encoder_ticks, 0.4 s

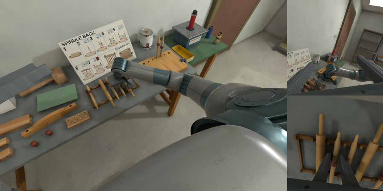R joints 39 30 -51 102 -147 91 49, 645 -190 32, 34 -1 -94, 0 100 -1, 27. L joints 27 17 3 144 -101 79 21, 477 64 457, 38 -92 -7, -82 -37 44, 128. Torso joints 773. Base. Camera 116 -38 706, 48 -30 -83, -53 -85 0
2488,2388,1471,3205,373,3078,2610,27,2353,2241,2079,3683,900,2946,2286,128,773,0,0,2048

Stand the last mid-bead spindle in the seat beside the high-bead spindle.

2481,2387,1467,3194,366,3064,2608,0,2353,2241,2079,3683,900,2946,2286,128,773,0,0,2048
